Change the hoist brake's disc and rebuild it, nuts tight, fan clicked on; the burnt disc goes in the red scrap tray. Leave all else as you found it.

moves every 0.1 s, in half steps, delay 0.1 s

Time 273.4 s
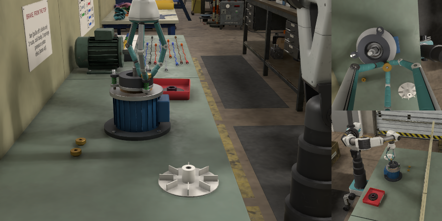C519 R485575533500600500575500434021t500484698i517504699m487512698e520485612

R502496497500510500500i466497488m520475489
R502496497500510500500
R502496497500510500500i466497487m519474488
R502496497500510500500
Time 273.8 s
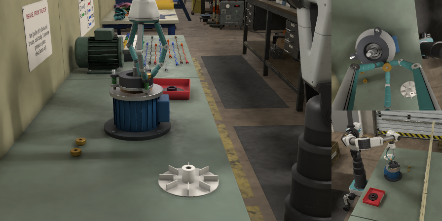C519 R485575533500600500572500431021t500484698i517506699m487512699e520485612

R502496497500510500500
R502496497500510500500i465497487m519473488
R502496497500510500500
R502496497500510500500t501521493i465498487m518472488
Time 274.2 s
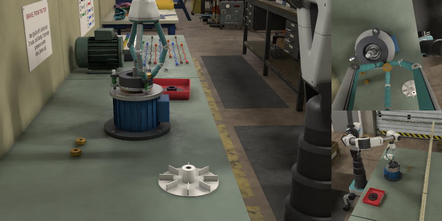C519 R485575533501600500569499428021t500484698i516506699m487511699e520485612

R502496497500510500500
R502496497500510500500
R502498497500498500500
hold
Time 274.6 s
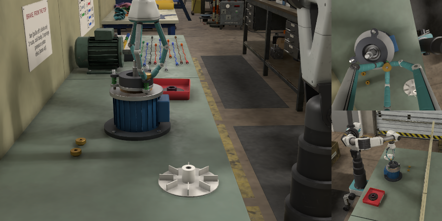C519 R485575533501600500566499425021t500484699i515509699m485510699e520485612

hold
hold
hold
Rt500511497i484496495m511488495
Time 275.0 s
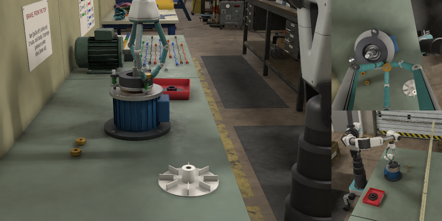C519 R485575533501600500568499427021t500484699i514510699m485509699e520485612

Rt500499500i500499500m501500500
Ri501500500m499501500
Rt500499500i501501500m498500500
Rt500499500i500502500m498500500
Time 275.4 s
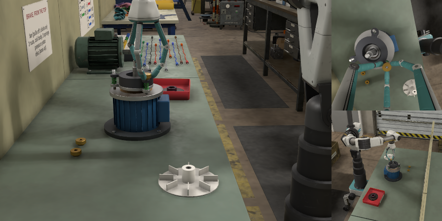C519 R485575533501600500568499426026t500481699i517510699m483510699e520485612

R503496500t500498500i501502500m498501500
R503480500502500501500t500491500i507504500m493504500
R501462498500498503500
R492454490500484503500
R478460480502466501500
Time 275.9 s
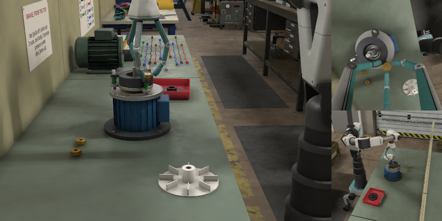C519 R485572533500600500568500427042t500472699i523514700m477513699e521484612

R453480460500438500500i501500500
R426502441500412500500
R409522427500392500500e439530423
R400538420500384500500
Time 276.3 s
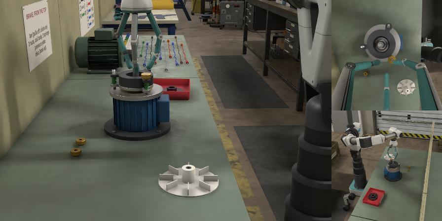C519 R476569527500600500589500454043t500472699i524514700m476514699e514486603

R396550418499380502500
R398560419499380502500
R401570421500378503500
R406580425500378503500
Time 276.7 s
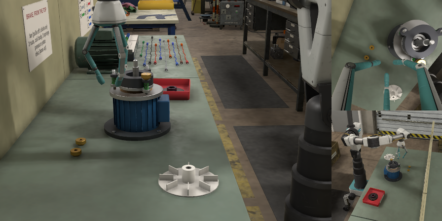C519 R460577514501600500598499518043t500472699i524514700m476514699e504494587

R413590429500378503500
R420598437498380503500
R433606449498386503500
R449608462498396503500
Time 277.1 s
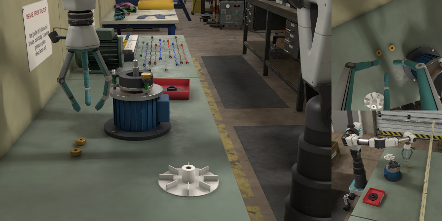C519 R446592503501600500566499575043t500472699i524514700m476514699e498507571

R470596477500424503500
R485576487500454503500
R496546492500478503500
R500524497
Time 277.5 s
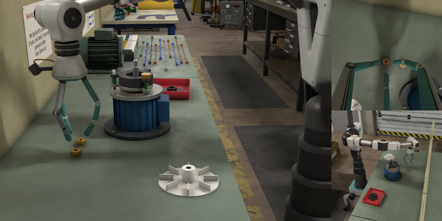C519 R440607499500600500531500595043t500472699i524514700m476514699e497516565

R501506498
hold
hold
R503516495
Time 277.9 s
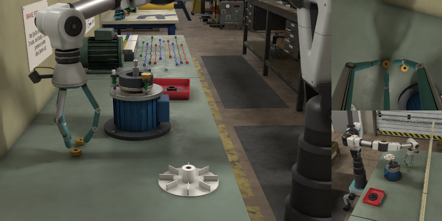C519 R440609499500600500529500596043t500472699i524514700m476514699e497517565

R503532495
R505542493e499522487
R503538495
R502524497
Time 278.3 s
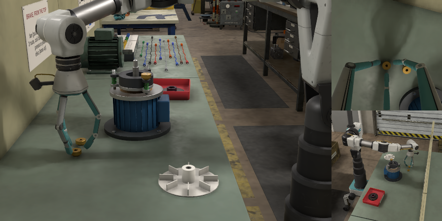C519 R440615498500600500529500596043t500472699i524514700m476514699e496519564

R503512500500500500500
hold
hold
hold
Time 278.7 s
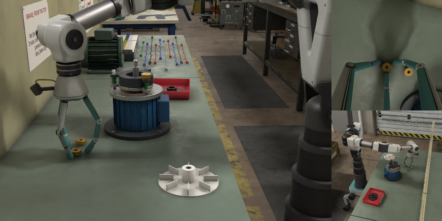C519 R440616498500600500529500596043t500472699i524514700m476514699e496520564

Rt500502500i498498500m502499500
Rt500504500i496497500m503498500
Rt500504500i496497500m503498500
Rt500504500i496498500m503498500
Rt500504500i496498500m503498500
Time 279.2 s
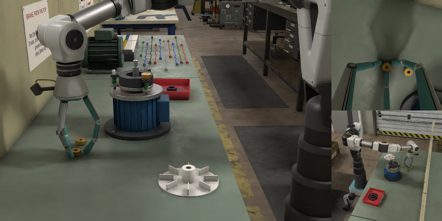C519 R440616498500600500529500596034t500477699i520511699m479512699e496520564

Rt500504500i496498500m503498500
Rt500504500i496498500m503498500
Rt500504501i496497500m503499501
Rt500499501i499500500m503499501
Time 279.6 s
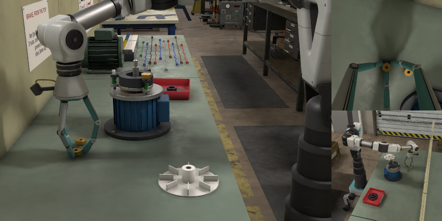C519 R440616498500600500529500596026t500481700i516509700m482510699e496520564

Rt500502499i496498498m503498499
Rt500508497i489494496m509494496
Rt500513495i483490493m515492493
R502496497t500513496i483489494m517491494
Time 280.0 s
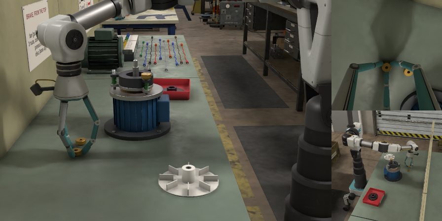C519 R440617498500600500529500596023t500482699i515509699m484509699e496520564

R502484497t500508497i489492496m511495496
R503470500500496500500
R505442503500482500500t500508498
R510418510500464500500
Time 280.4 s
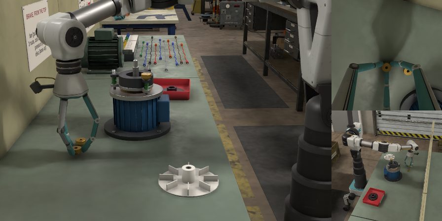C519 R440613498500600500526500597023t500482698i515509699m484509699e497518565

R518394520500446500500i488492496m512495497
R529382532500432500500t500510497i486491495m514494496
R537378548500424500500t500512497i484490494m515493495
R546382559500422500500t500512496i483490493m516492494
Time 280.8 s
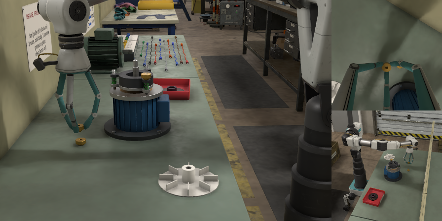C519 R444596503499600500493500600023t500482699i515509699m484509699e498509573

R554388569501420498500
R561398577501420498500
R566406583501420498500e542452597
R570414588501420498500
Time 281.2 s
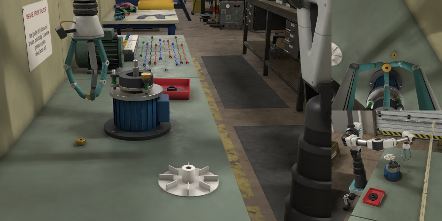C519 R452579515499600500451500587022t500483698i515509699m484509699e503500589

R571420594501420498500
R575430596501418498500
R575438599501420498500
R578444601501420498500
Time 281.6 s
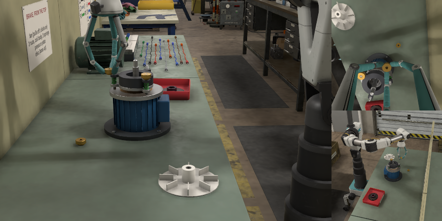C519 R463568531499600500418500557022t500483698i515509699m484509699e513495606

R582452603501420498500
R582464606501418498500
R580480605501418498500
R575498599501420498500e590520592
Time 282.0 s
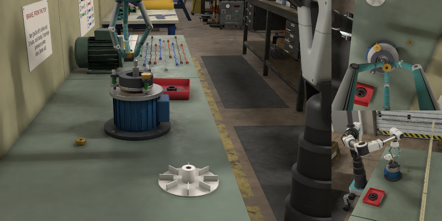C519 R476561548499600499401500516022t500483698i515509699m484509699e525496622

R563520581503428500500
R546536559501438498500
R529542532501458498500
R514540515
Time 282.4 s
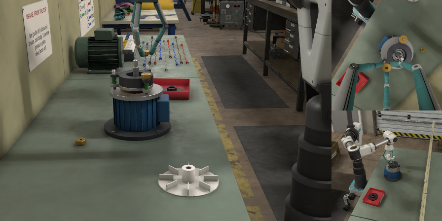C519 R484566560500600500402500480022t500483698i514509699m484509699e535500632

R508526503
hold
hold
hold
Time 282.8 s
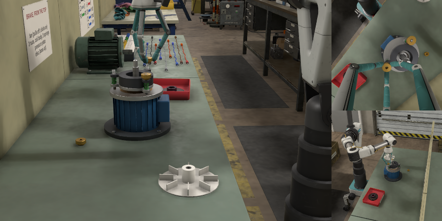C519 R485570560500600500403500476022t500483698i514509699m484509699e536501633

hold
R501498496
R499498494
R499502492t500511497i482489493m517493494
R499506494
R501508496
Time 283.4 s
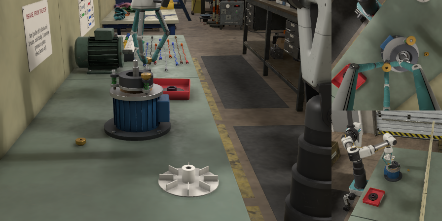C519 R485570560500600500403500476022t500483699i515509699m484509699e535502632

R502510497
R502512497
R502512497
R501512498
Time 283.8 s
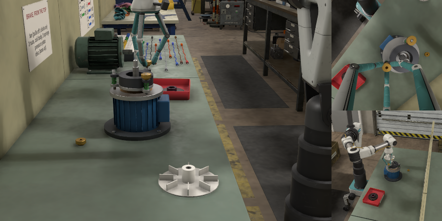C519 R484573560500600500403500476022t500483699i514509699m484509699e535502632

R501512498
R502510497
R502506497
hold
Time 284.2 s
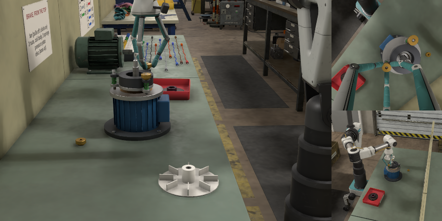C519 R484574560500600500403500476022t500483699i514509699m484509699e535503632

hold
R502502497500548500500
R502502497500598500500e506494502
R501502496500640500500
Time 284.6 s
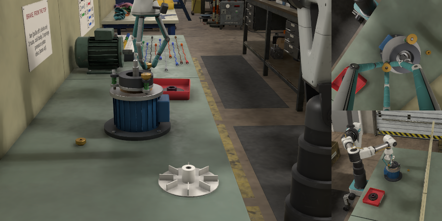C519 R484574560500600500400500496022t500483699i514509699m484510699e535503632

R500502497500656500500
R501502498500662500500
R501502498500664500500e507496505
R501502498500664500500
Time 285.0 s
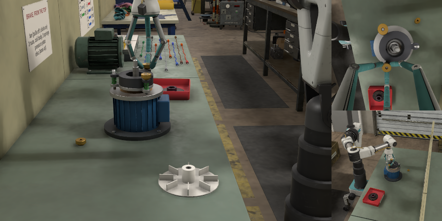C519 R484574560500600500432500573022t500483699i514509699m484510699e535502632

R501502498500664500500
R502502497500664500500e507496505
R502502497500664500500t500510497i482490493m516491494
R502502497500664500500e504492501
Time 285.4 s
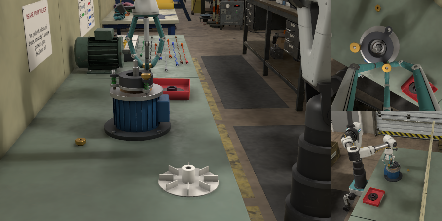C519 R484574560500600500515500599022t500483699i514509699m484510699e535500632

R502502497500664500500
R502502497500664500500
R504502498500664500500e504494501
R504502498500664500500
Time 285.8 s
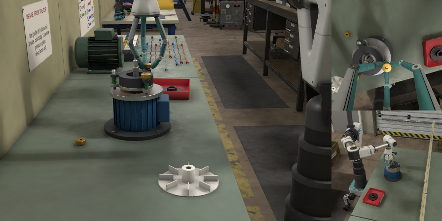C519 R484574560500600500586500550022t500483699i515509699m485509699e536499632

R504502498500664500500
R502502497500666500500e504490501
R502502497500666500500
R502502497500664500500
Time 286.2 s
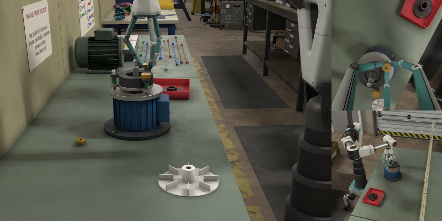C519 R484574560500600500593500463022t500483699i515509699m485509699e536497632

R502502497500664500500
R502502497500664500500e507494505
R502502497500664500500i481491493
R502502497500664500500
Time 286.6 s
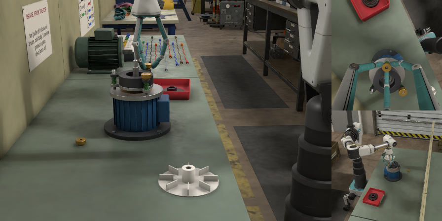C519 R484575560500600500530500405022t500482699i515509699m485509698e536496632

R502502497500656500500e504490501
R502502497500616500500
hold
hold
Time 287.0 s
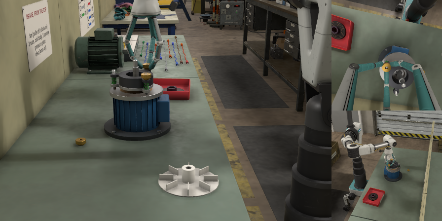C519 R484575560500600500462500407022t500482699i514509699m484508698e536494631

R502502497500510500500
hold
hold
hold
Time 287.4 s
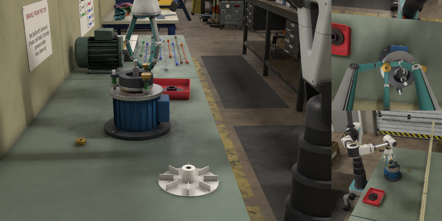C519 R484575560500600500458500409022t500482699i514509699m484508699e536494631

R501498498
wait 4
R502498497
hold
hold
hold
Ri482490493m516494495
hold
hold
R501500498t500509498i486492495m513495496
R502502497500492500500t500503499i494497498m505498498
R501502498500450500500t500499500i501500500m499500500
R501500498500402500500t500499500i501501500m499501500
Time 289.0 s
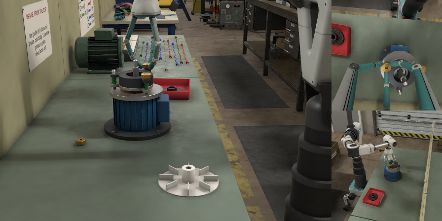C519 R484575560500600500461500408024t500481699i514509699m483508699e536494631

R501500498500364500500t500499500i502501500m499502500e504516508
R501498498500346500500t500498500i502501500m498502500
R502494497500340500500t500495500i505502500m496503500e502510504
R502494497500338500500t500493500i508504500m494504500
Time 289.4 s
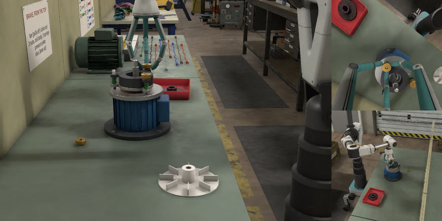C519 R484575560500600500530500405029t500479699i517511699m481510699e536496632

R501494498500338500500
R501496498500338500500m496503501e502510504
R501496498502338501500m499501501
R502496497502336501500
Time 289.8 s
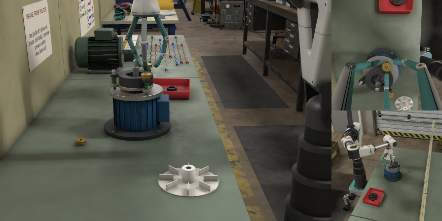C519 R484574560500600500593500464044t500472699i524514699m475514699e536498632

R502496497500336500500e502510504
R503498500500336500500
R503498500500338500500
R503498500500338500500e504510505
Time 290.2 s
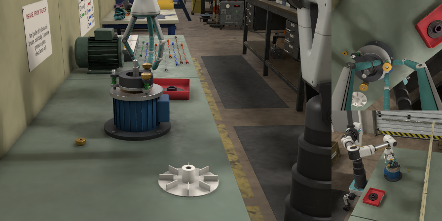C519 R484574560500600500586500551044t500472699i525515699m475514700e536499632

R502498497500338500500
R502498497500336500500
R502498497500336500500e505506506
R501498498500336500500
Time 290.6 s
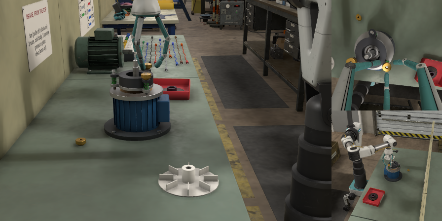C519 R484574560500600500514500599044t500472699i525515699m475514700e535501632

R502498497500338500500
R502496497500338500500
R502498497500338500500e504510505
R503498500500338500500
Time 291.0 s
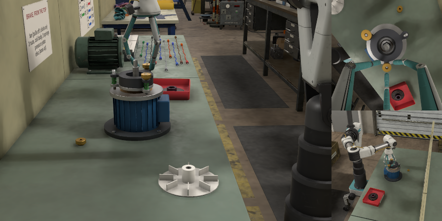C519 R484574560500600500432500573044t500472699i525515699m475514700e535502632

R503498500500336500500
R501498498500344500500e504510505
R501498498500386500500
Ri503498501
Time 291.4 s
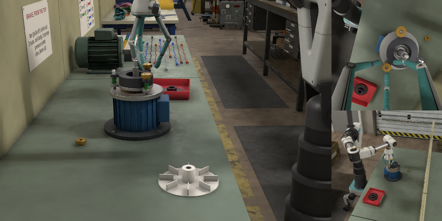C519 R484574560500600500400500494042t500472699i521515699m475514700e535503633

hold
hold
hold
hold
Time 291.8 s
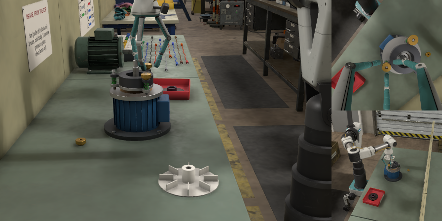C519 R484574560500600500403500476044t500472699i525514700m475514700e535503632

Rt500504501i495498500m505497500
hold
Rt500505500i495497500m505497500
Rt500506500i495497500m505497500
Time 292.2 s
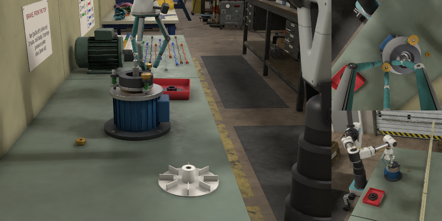C519 R484574560500600500403500476033t500477700i520512700m480511700e535503632

Rt500506500i495497500m505497500
R502496497500508500500t500505500i495497500m505497500
R502496497500550500500t500501500i495497500m501500500
R502498497500598500500t500504499i496498499m504498499
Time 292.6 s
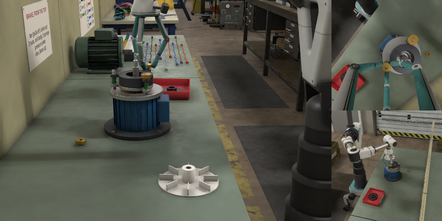C519 R484574560500600500402500483025t500481700i516509700m484510700e535503632

R502498497500636500500t500509497i490495496m511493496e504496501
R502498497500652500500t500512496i487493495m514491495
R502498497500660500500m514490494
R502498497500662500500t500512496i485492494m516489493
